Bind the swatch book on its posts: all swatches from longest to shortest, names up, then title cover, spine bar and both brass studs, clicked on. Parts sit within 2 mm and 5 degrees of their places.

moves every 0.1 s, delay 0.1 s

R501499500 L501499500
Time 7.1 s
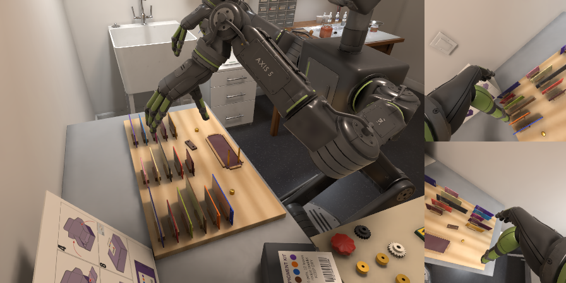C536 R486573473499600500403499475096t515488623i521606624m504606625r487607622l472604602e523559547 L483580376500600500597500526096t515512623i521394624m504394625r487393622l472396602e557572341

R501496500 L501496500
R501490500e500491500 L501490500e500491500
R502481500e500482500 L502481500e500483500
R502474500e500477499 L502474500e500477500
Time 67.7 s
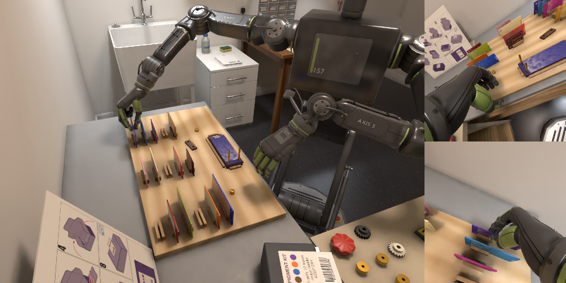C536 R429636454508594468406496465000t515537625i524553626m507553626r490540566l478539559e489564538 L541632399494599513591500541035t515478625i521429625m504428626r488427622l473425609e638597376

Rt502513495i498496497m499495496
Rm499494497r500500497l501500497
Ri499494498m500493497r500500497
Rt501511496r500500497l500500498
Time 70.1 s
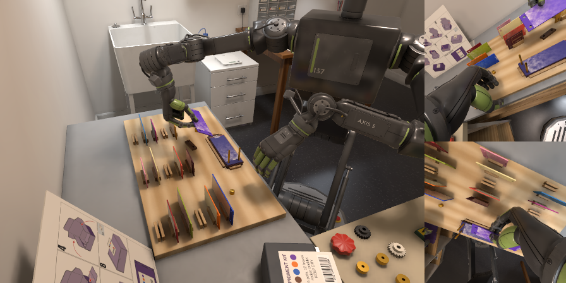C536 R491619433589546502454588490000t515539623i524553625m507553625r490542556l478542551e482587508 L541632399494599513591500541035t515478625i521429625m504428626r488427622l473425609e638597376

R543512485510500478500
R534518488508500481500
R525520492506501485500
R516516496504501490500
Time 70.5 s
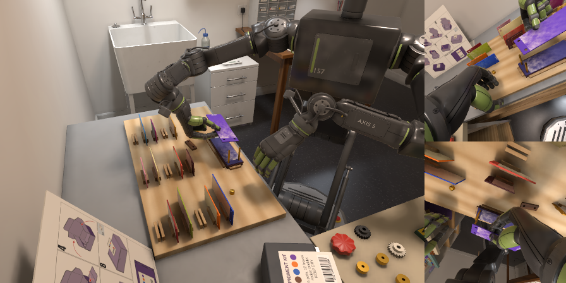C536 R506625427598519506481598502000t515539623i524553625m507553625r490542556l478542551e485596499 L541632399494599513591500541035t515478625i521429625m504428626r488427622l473425609e638597376

R509510498503501494500
hold
R502500500500500500500
hold
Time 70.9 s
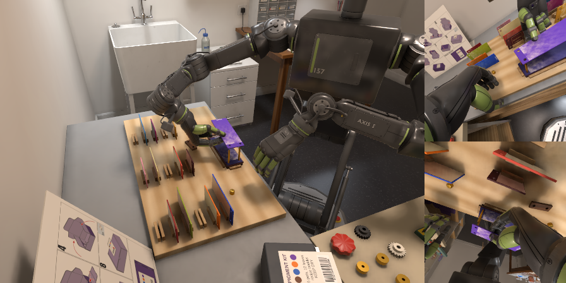C536 R508628427599513505487599504000t515539623i524553625m507553625r490542556l478542551e485598498 L541632399494599513591500541035t515478625i521429625m504428626r488427622l473425609e638597376

hold
R501501500499500500500i499496498m499493496r500501500
R502504500499499500500
R502506500499499500500
R502507500
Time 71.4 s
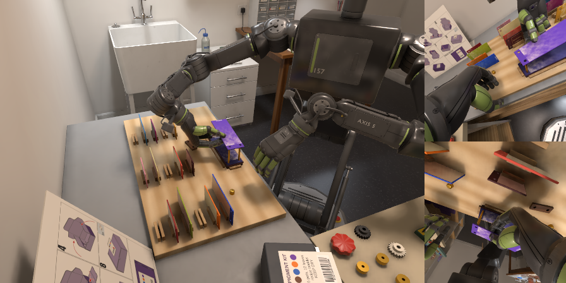C536 R508629427599513506487599503000t515539623i524553625m507552625r490543556l478542551e486599497 L541632399494599513591500541035t515478625i521429625m504428626r488427622l473425609e638597376

R501507500500500501500
R501505500502500502500
R502502500504500503500
R502499500504500503500
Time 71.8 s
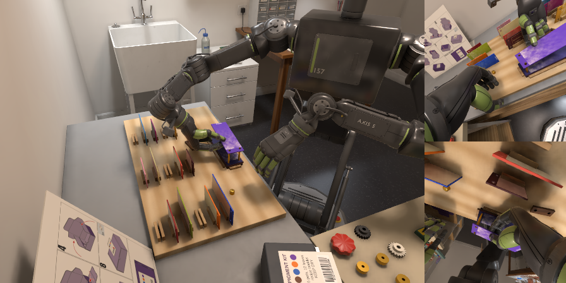C536 R508632426599515506484599506000t515539623i524553625m507552625r490543556l478542551e486599497 L541632399494599513591500541035t515478625i521429625m504428626r488427622l473425609e638597376

R502499500503500502500
hold
hold
hold
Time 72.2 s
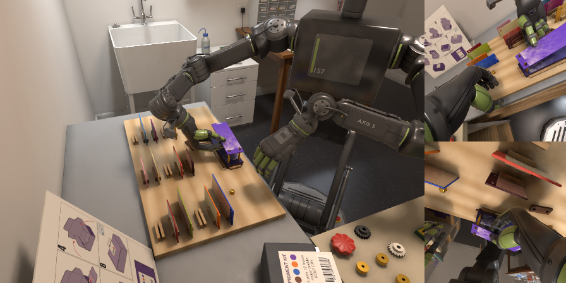C536 R508632426598517507483598508000t515539623i524553624m507552625r490543556l478542551e486599496 L541632399494599513591500541035t515478625i521429625m504428626r488427622l473425609e638597376

hold
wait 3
R502502501500500501500
R503506501501500502500
R503508501501501503500
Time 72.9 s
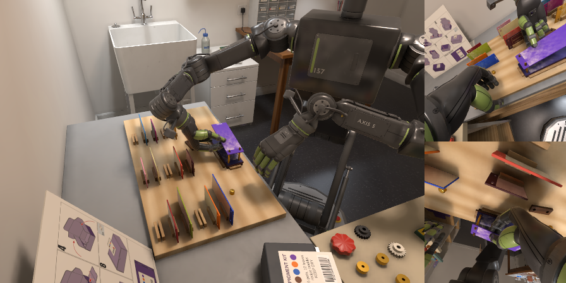C536 R509634427598518507482598509000t515539623i524553624m507553625r490543556l478542551e486599496 L541632399494599513591500541035t515478625i521429625m504428626r488427622l473425609e638597376

R503508501501501503500
hold
Ri499497499m498491495
hold
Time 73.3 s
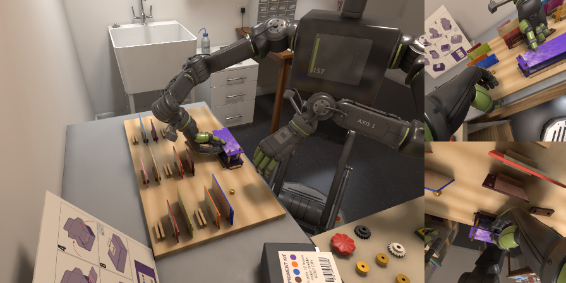C536 R509636427598520506479597510000t515540623i524553624m507554625r490543556l478542551e486600497 L541632399494599513591500541035t515478625i521429625m504428626r488427622l473425609e638597376

hold
Rt501505499i500499500m500495498
Rt501500500i501500500m501500500
Rt501498500i500502500m501502500
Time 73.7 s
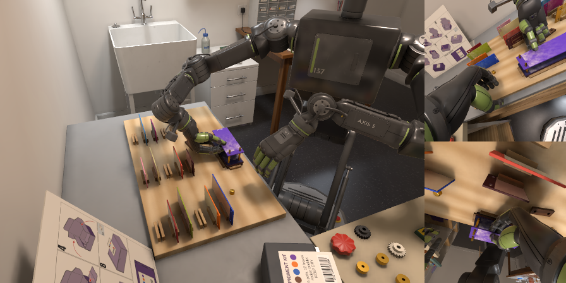C536 R509636427598520506479597510000t514539624i524553625m506554626r490543556l478542551e486600497 L541632399494599513591500541035t515478625i521429625m504428626r488427622l473425609e638597376

Rt501496500i500504500m501504500
Ri500504500
R501499500t500498500
hold
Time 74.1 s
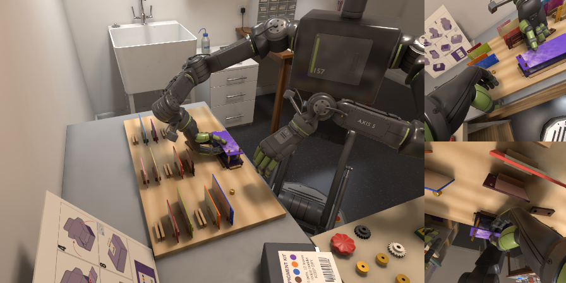C536 R509636427598520506479597510007t515535624i524557625m507558626r490543556l478542551e486600496 L541632399494599513591500541035t515478625i521429625m504428626r488427622l473425609e638597376

hold
R501499501
hold
R500499502
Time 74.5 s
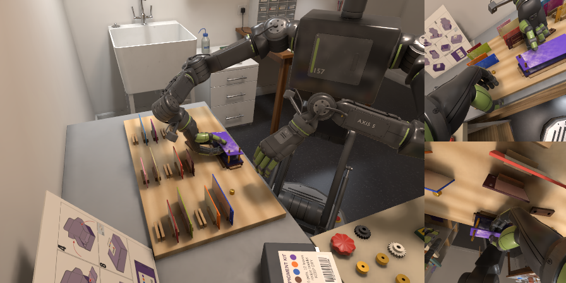C536 R509636427598520506479597510007t515535623i524557625m507559626r490543556l478542551e486600496 L541632399494599513591500541035t515478625i521429625m504428626r488427622l473425609e638597376

R499499503
R497499505499500501500
R494498509499500502500
R490497513499500504500
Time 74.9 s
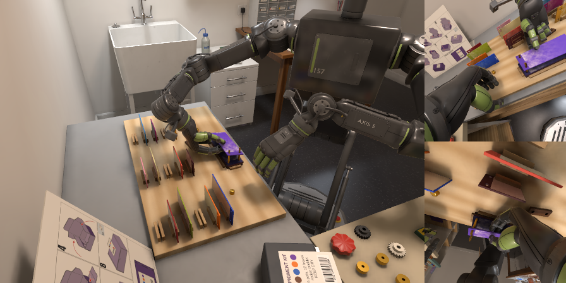C536 R507637429597521506478597509008t515535623i524557625m507559626r490543556l478542551e486599499 L541632399494599513591500541035t515478625i521429625m504428626r488427622l473425609e638597376

R487496516498500506500
R485493514496500510500
R485489510494500515500
R486484505493500520500
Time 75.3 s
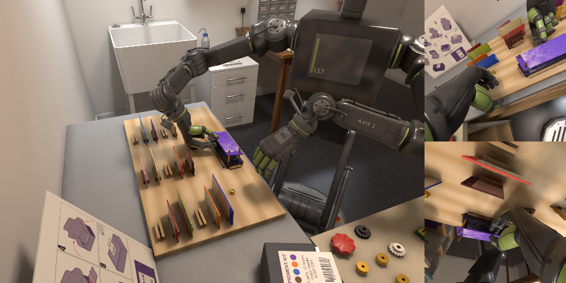C536 R500635434593536504464593504007t515535623i524557625m507558626r490543556l478542551e484594506 L541632399494599513591500541035t515478625i521429625m504428626r488427622l473425609e638597376

R489479501492500523500i500501500m500502499r500499502l500499501
R494477493490499524500t500499500i500502500r500497503l501498503
R500480482490499524500t500498501i500503501m500502500r500498506l501498506
R506486469490498523500r500500504l500499504e498499484
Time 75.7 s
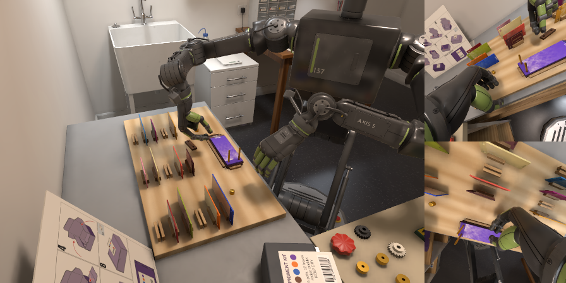C536 R496627431575566498434575492010t515535624i524559625m507560625r490541559l478540554e483588511 L541632399494599513591500541035t515478625i521429625m504428626r488427622l473425609e638597376

R512491456490497522500r500500503e499506469
R516494448489496521500r500500502l500500502e501509459
R518495444489496521500r500500502e505512452
R518496444489496522500r500500502e508511450
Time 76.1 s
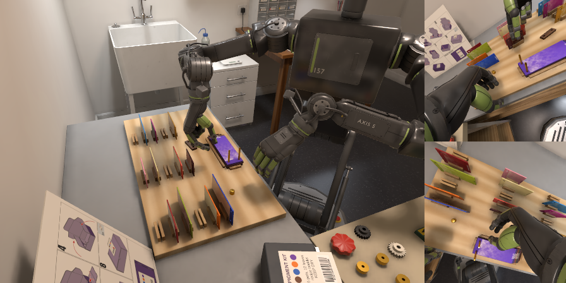C536 R501625409551585489415548478012t515533624i524561626m507561625r490541563l478540557e483591494 L541632399494599513591500541035t515478625i521429625m504428626r488427622l473425609e638597376

R518496444489496522500t500499500r500500502l500500502
R518498445489496521500r500500502
R518500447490497520500
R515505453491497518500r500499501l501499501
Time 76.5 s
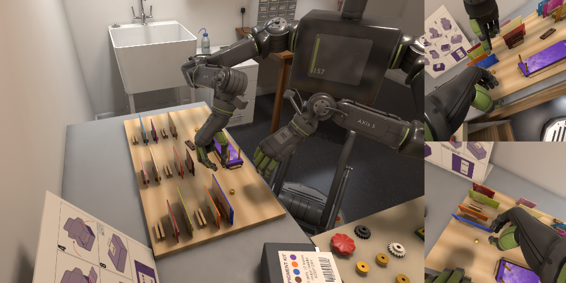C536 R507625385524594477407516468013t514533624i524561626m507561625r490541565l478540559e489595473 L541632399494599513591500541035t515478625i521429625m504428626r488427622l473425609e638597376

R512509462492498515500
R509512474494499511500
R506511485497499507500
R503507494499499504500
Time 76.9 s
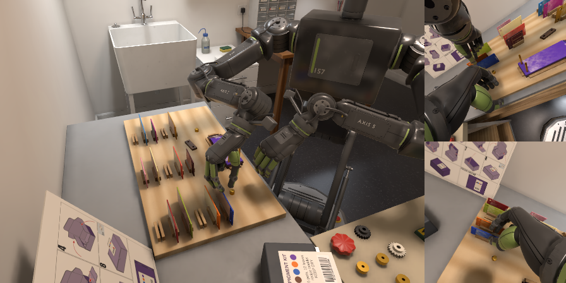C536 R510629372508595470406497465013t514532624i524561626m507561625r490540566l479539560e495598464 L541632399494599513591500541035t515478625i521429625m504428626r488427622l473425609e638597376

R501503498499500501500
hold
hold
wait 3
R500499502
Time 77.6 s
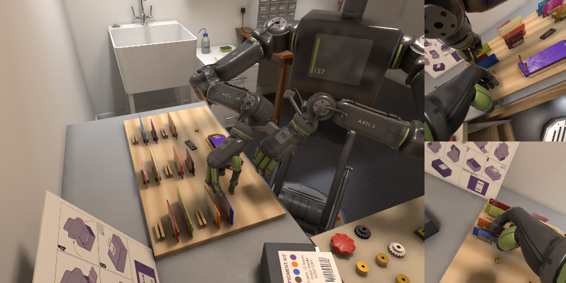C536 R510630371508595469406496465013t514532624i524561626m507561625r490540566l479539560e495598464 L541632399494599513591500541035t515478625i521429625m504428626r488427622l473425609e638597376

hold
hold
hold
R501504500
R501509499
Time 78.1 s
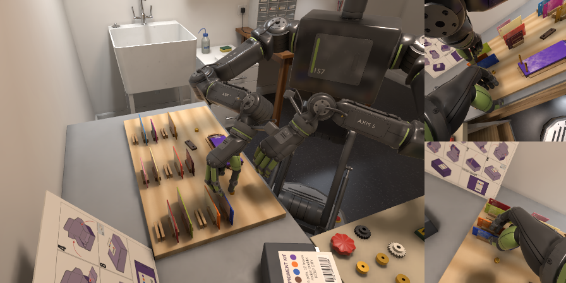C536 R510630372508595469406496465013t514532624i524561626m507561625r490540566l479539560e495599464 L541632399494599513591500541035t515478625i521429625m504428626r488427622l473425609e638597376

R501511499e501502500
R501509500
R500505501
hold
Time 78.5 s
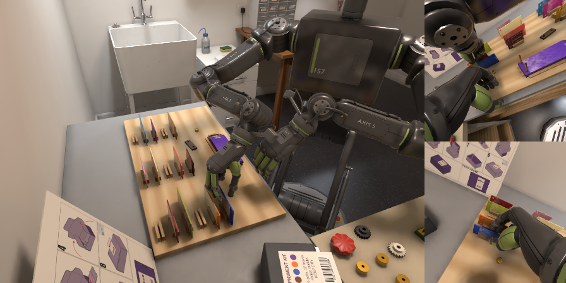C536 R510635371508595469407496465013t514532624i524561626m507561625r490540566l479539560e496600464 L541632399494599513591500541035t515478625i521429625m504428626r488427622l473425609e638597376

hold
hold
Rt501506500i499494500m500495500
hold
Ri500493500m500495500
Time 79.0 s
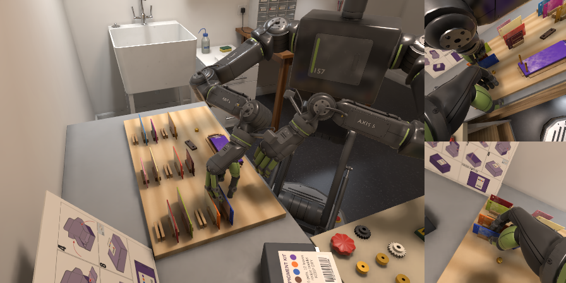C536 R510635371508595469406496465006t515536625i524557626m507557625r490540566l479539560e496600465 L541632399494599513591500541035t515478625i521429625m504428626r488427622l473425609e638597376

Rt500505500i500494500m500495500
Rt500505500m500495500
Rt500502499m500499499
Rt501508497i498495498m499497498r500500499l500500499
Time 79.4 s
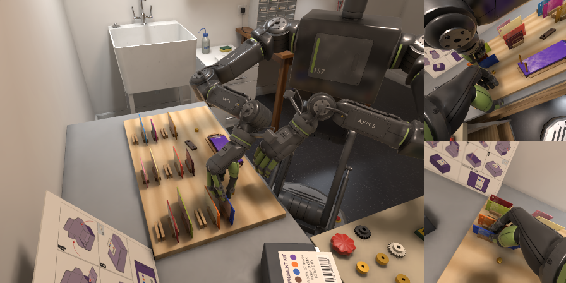C536 R510635372508595469406496465000t515538625i524553627m507554626r490540566l479539560e495600465 L541632399494599513591500541035t515478625i521429625m504428626r488427622l473425609e638597376

Rt501513494i498493496m499495496r500500497l501500497
Rt501515494i498492496m499494497
Ri498491496r500500497l501500497
Ri498491497r500500497l501500497
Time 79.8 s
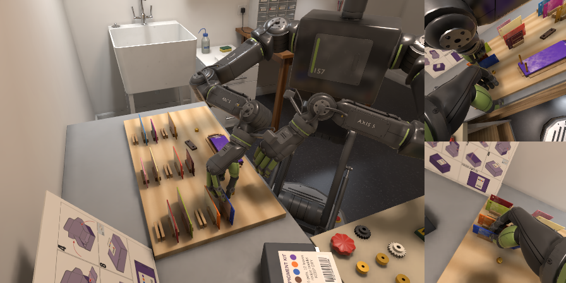C536 R510635371508595469406496465000t515540624i524553626m506553625r490540563l479539557e496600465 L541632399494599513591500541035t515478625i521429625m504428626r488427622l473425609e638597376

Rr500500497
R501496500r500500497l500500498
R501492500r500500497l500500498
R501483500
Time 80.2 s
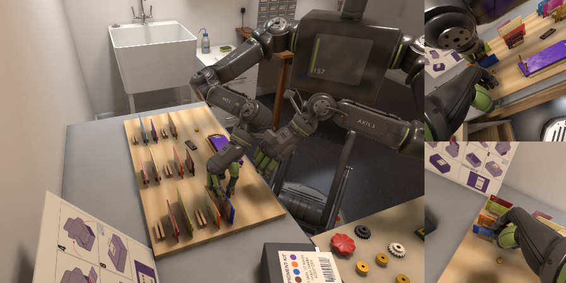C536 R510634371508595469406496465000t515540624i524552626m506553625r491540559l479539554e495599464 L541632399494599513591500541035t515478625i521429625m504428626r488427622l473425609e638597376

R501470501r500501498l500501498
R501464504501500498500
R500467510504500493500
R498477518506500487500t502514495m500494497r499501499l500501499e491487507
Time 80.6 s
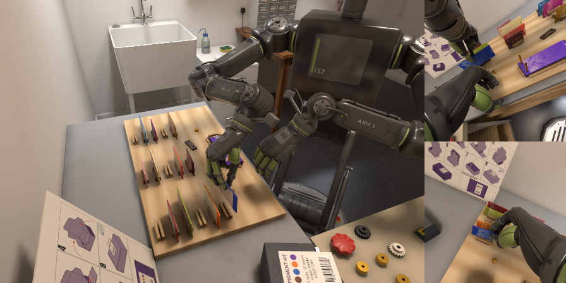C536 R510621373512595471406501465000t515540624i524552626m506554625r491540557l479540552e494594463 L541632399494599513591500541035t515478625i521429625m504428626r488427622l473425609e638597376

R497489526509501480500
R496497531510501476500
R496501533511501475500r500502499l500501499
R497502533511501475500
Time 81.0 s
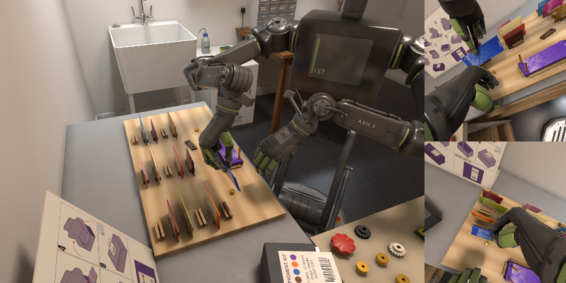C536 R509619386542589484412536468000t515540624i524552626m507554625r490541557l478541551e489593472 L541632399494599513591500541035t515478625i521429625m504428626r488427622l473425609e638597376

R497502532511501475500
R497502532511501475500
R497503533512501475500
R498503533511501476500e495500520
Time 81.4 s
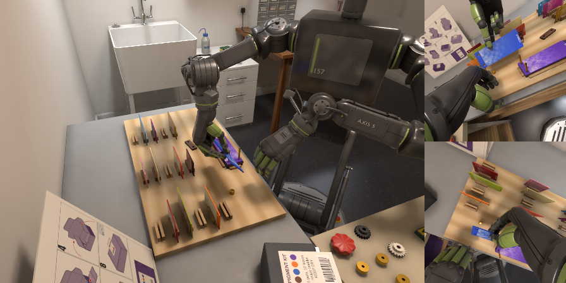C536 R509620400572569496432570479000t515540624i524552626m507554625r490543556l478542551e487595481 L541632399494599513591500541035t515478625i521429625m504428626r488427622l473425609e638597376

R498503533511501476500e493494522
R498504533511501475500
R499505532511501475500e497500519
R500509531510501477500e498501519
